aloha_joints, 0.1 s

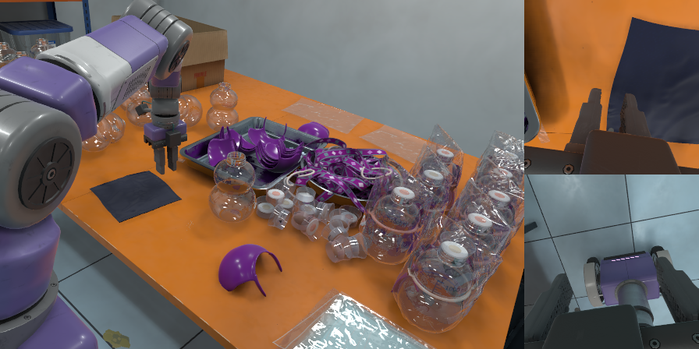R joints -33 53 -13 84 -10 52 31, 492 31 934, 0 0 -100, 0 -100 0, 94. L joints 117 59 -18 56 34 53 -151, -301 637 774, 0 0 -100, -15 -99 -1, 24. Torso joints 229. Camera 392 72 1290, -49 71 -50, 78 62 12
[2.041, 1.022, -0.314, 0.985, 0.592, 0.932, -2.629, 0.25, -0.568, 0.928, -0.223, 1.471, -0.178, 0.909, 0.540, 1.00, 0.229]

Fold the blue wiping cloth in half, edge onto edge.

[2.025, 1.067, -0.349, 0.970, 0.644, 0.918, -2.643, 0.26, -0.568, 0.926, -0.223, 1.469, -0.178, 0.912, 0.539, 1.00, 0.228]
